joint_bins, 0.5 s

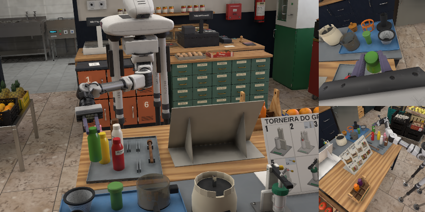R joints 4 95 90 58 143 72 -76, 988 -340 217, 86 9 -50, 10 -100 0, 33. Torso joints 600. Base. Camera 2371 -332 776, -93 18 -33, 21 98 -4

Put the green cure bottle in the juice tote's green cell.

139 159 111 100 106 139 164 53 128 128 128 128
